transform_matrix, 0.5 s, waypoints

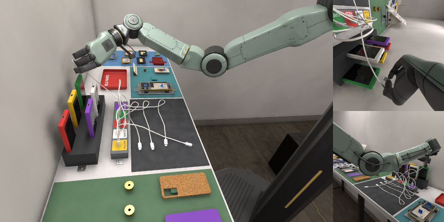R 735 505 201, 64 59 -49, -65 76 7, 0, tips 23 47 129, 24 74 130, 8 54 76, -14 51 68. Base. Camera 108 832 532, 44 -66 -61, -79 -61 9
matrix: -0.414 -0.646 0.642 0.735 -0.270 0.760 0.591 0.505 -0.869 0.071 -0.489 0.201; gripper: 0.000; thumb: 0.023 0.047 0.129; index: 0.024 0.074 0.130; middle: 0.008 0.054 0.076; ring: -0.014 0.051 0.068
base: 0.000 0.000 0.000

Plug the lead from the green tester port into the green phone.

matrix: -0.416 -0.642 0.644 0.738 -0.269 0.763 0.587 0.510 -0.869 0.071 -0.490 0.190; thumb: 0.023 0.052 0.126; index: 0.025 0.069 0.128; ring: -0.014 0.051 0.067
base: 0.000 0.000 0.001
